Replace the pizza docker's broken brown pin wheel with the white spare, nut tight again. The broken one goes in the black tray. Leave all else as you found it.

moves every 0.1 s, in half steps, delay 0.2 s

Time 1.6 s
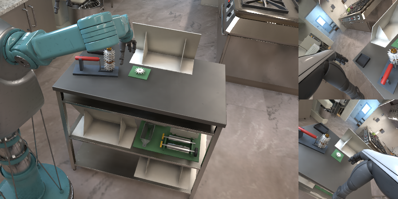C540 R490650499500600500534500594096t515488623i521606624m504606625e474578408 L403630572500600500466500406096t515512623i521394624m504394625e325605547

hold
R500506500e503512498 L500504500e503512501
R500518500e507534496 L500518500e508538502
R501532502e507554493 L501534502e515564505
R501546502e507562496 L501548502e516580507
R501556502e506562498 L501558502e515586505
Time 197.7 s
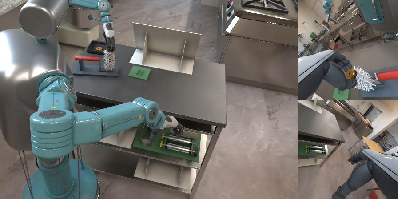C540 R531677404500600500589500546096t515488623i521606624m504606625e456610346 L461683571499600501437499578032t515477624i524429625m506429625e378628594

L501498497501410497500
L501498497499412498500e470516498
L501500497499412498500e491518501
L500500500500410500500
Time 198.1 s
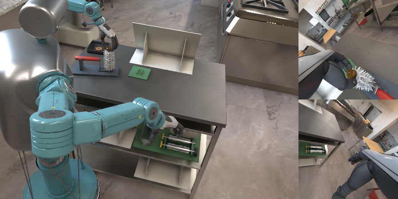C540 R531677404500600500589500546096t515488623i521606624m504606625e456610346 L461682571499600501402499522032t515477624i524429625m506429625e367631593

L500500500500404500500e530500507
L503498501499398498500
L503500501499390498500
L503498501502384499500
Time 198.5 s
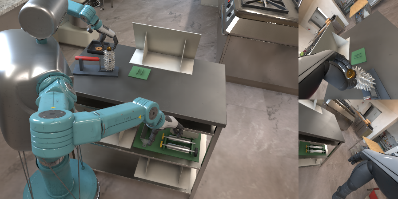C540 R530678404500600500589500546096t515488623i521606624m504606625e456610347 L460683571499600499411499455032t515477624i524429625m506429625e373632594

L502500499501380502500
L502500499501378502500e631458472
L502502499501378502500e620444458
L500500500501378502500e603436447
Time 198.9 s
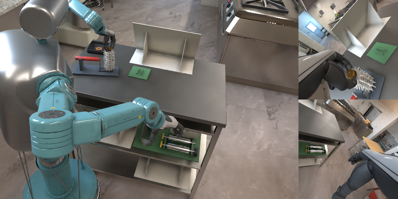C540 R531677404500600500589500546096t515488623i521606624m504606625e456610346 L461682571501600499475499403032t515477624i524429625m506429625e397624591

L500500500501376502500e587442443
L500498500501378502500e568458450
L500498500501408502500
L500498500501456502500
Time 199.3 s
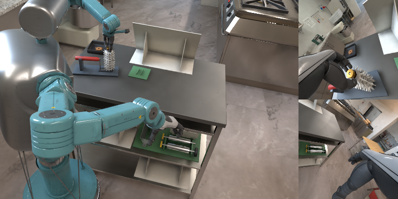C540 R531678404500600500589500546096t515488623i521606624m504606625e456610346 L461683571501600500559500419032t515477624i524429625m506429625e415612581

hold
hold
Li500499500
Lt500495500i500505500m500506500
Lt500491500i500510500m500510500
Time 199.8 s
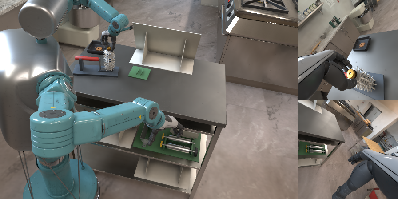C540 R531677404500600500589500546096t515488623i521606624m504606625e456610346 L461682571500600500573501432033t515477624i524429625m506429625e418612579

Lt500495499i499502500m500502499
Lt500501500i499500500m500501500
Lt500499500i499501500m500502500
Lt501489498i499507499m500507499
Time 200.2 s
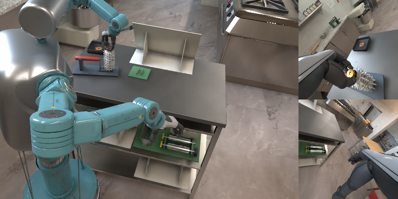C540 R531677404500600500589500546096t515488623i521606624m504606625e456610346 L461682571500600500573500432023t515472624i524434625m506434625e418612579

Lt502479494i499512497m500511496
Lt502476491i499512496m500512494
L500500500499530498500t501485496i499507498m500508497
L500500500499578498500i499508498m499509497
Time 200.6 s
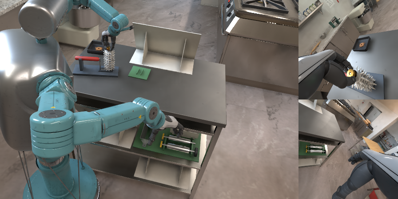C540 R531677404500600500589500546096t515488623i521606624m504606625e456610346 L461682571500600500573500432017t516469624i524437625m506437625e418612579

L500500500500610500500t500485495e446488522
L500500500500620500500t501482494i499509497m499510496
L500500500500622500500t501479493i498510497m500511496e407508537
L499500498498622501500t501477491i498511496m500512494e391536545
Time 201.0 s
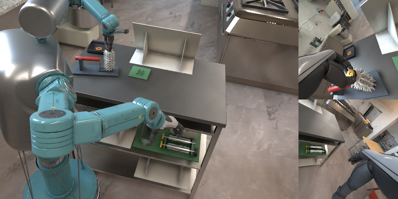C540 R531677404500600500589500546096t515488623i521606624m504606625e456610346 L461682571500600500513500401017t516469624i524438625m506437625e407611584

L497500499500622500500m500512495
L498500501500620500500
L498500501500614500500
L498500501500606500500
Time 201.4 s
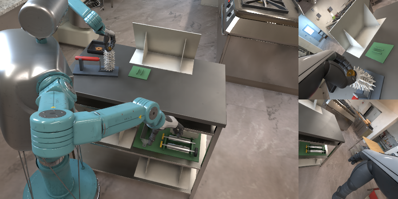C540 R531677404500600500589500546096t515488623i521606624m504606625e456610346 L461682571499600500432499427016t516469624i524438625m506437625e383621592

L499502503499600498500
L499502503497594499500
L499500503498590501500
L501500502500590500500
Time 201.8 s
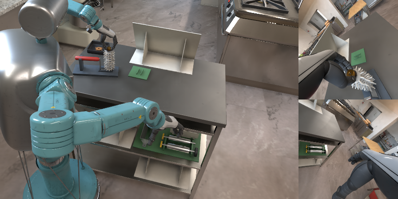C540 R531677404500600500589500546096t515488623i521606624m504606625e456610346 L460683571500600500400500492016t516469624i524438625m506437625e368631593

L501500502500592500500e523510507
Re500502500 L501500502500594500500e540514508
L501500502500604500500
L500500500500616500500
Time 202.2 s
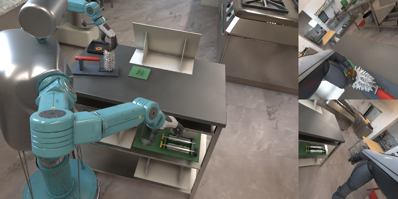C540 R531677404500600500589500546096t515488623i521606624m504606625e456610346 L461683571500600500416500554016t516469624i524438625m506437625e371634594

L502500499500622500500
L502500499500624500500
L502500499501624502500
L502500499501622502500e610490476
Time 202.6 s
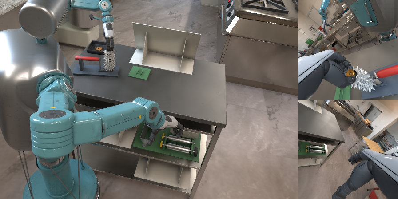C540 R531677404500600500589500546096t515488623i521606624m504606625e456610346 L461683571501600500486500599016t516469624i524438625m506437625e390633594

L502500499503622501500e601484469
L500500500503622501500
L500500500503610501500t499478492e567472467
L500500500504592502500e545458470
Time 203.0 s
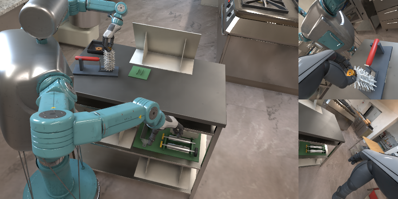C540 R531677404500600500589500546096t515488623i521606624m504606625e456610346 L461683571501600499567500574016t518469624i524437625m506438625e411632589

L499500503506576501500t496478491e532460475
L498500501503564501500e522466482
L498500501500542500500t494477492i498514496m500508497
L498500501500518500500m500505498
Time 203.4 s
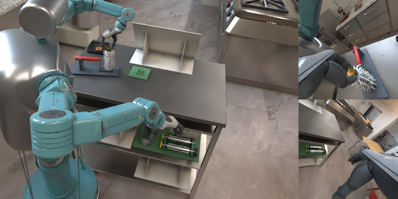C540 R531678404500600500589500546096t515488623i521606624m504606625e456610346 L461683571500600500597500526015t518469623i523436625m506442624e419624583

L499500503
hold
hold
L500502500t497480493i499514496m500504498
Lt498491497i500506498m500502499
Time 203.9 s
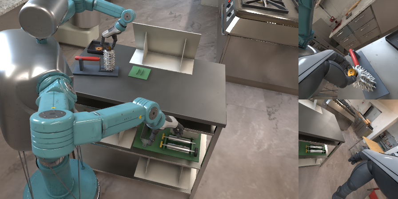C540 R531677404500600500589500546096t515488623i521606624m504606625e456610346 L461683571500600500598500518015t517469624i523435626m506442624e419624583

Lt500501500i500499500m500499500
hold
L498500501t500501500i500498500m500498500
L500496500t500502500i500498500m500497500
L500486500t500503500i500496500m500496500
L500476500t499510500i500492500m500486501e497480495
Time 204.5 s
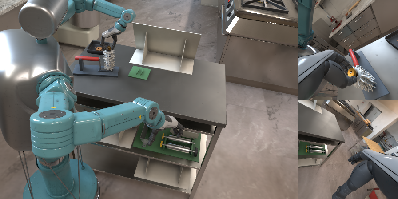C540 R531677404500600500589500546096t515488623i521606624m504606625e456610346 L461683571500600500598500518020t517471624i523433626m506440624e419624583

L500460500500492500500t498514500i500487500m500482501
L500444500500480500500t498515500i500486500m500481501e491468494
L500430500500470500500i501492500m500489500e488454489
L500422500500464500500e487438480
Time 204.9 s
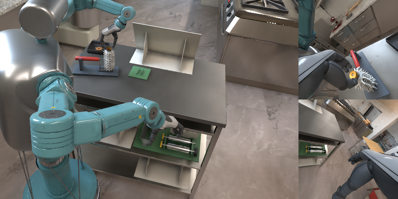C540 R531677404500600500589500546096t515488623i521606624m504606625e456610346 L461676571500600500598500522043t516482624i523423626m506424625e418619582

L500428500500464500500e491442478
L500444500500468500500e492460484
L500470500500480500500
hold
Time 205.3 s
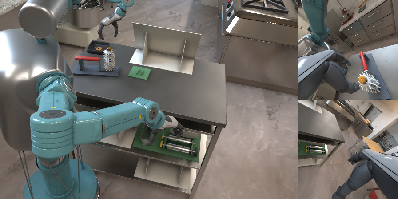C540 R531677404500600500589500546096t515488623i521606624m504606625e456610346 L461661571500600500589500545057t515489624i524417626m506417625e416608578

hold
hold
hold
hold
